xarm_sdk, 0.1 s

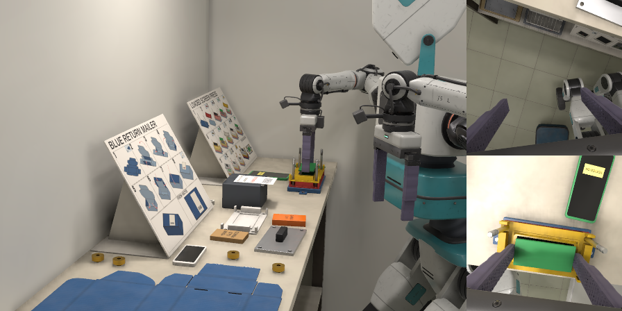R 242 -396 70, 0 0 -100, -43 -90 0, 103. L 290 300 148, 0 0 -100, 0 -100 0, 128. Base. Camera 922 1548 561, -21 -95 -22, -98 21 1
right.set_servo_cartesian([242.2, -395.6, 69.8, -179.9, -0.2, -25.3])
right.set_gripper_position(685)
left.set_servo_cartesian([290.0, 300.3, 148.1, 179.9, 0.0, 0.1])
left.set_gripper_position(850)
base.move(0.0, 0.0, 0.0)

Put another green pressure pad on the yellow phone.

right.set_servo_cartesian([242.2, -395.6, 64.8, -179.9, -0.2, -25.3])
right.set_gripper_position(653)
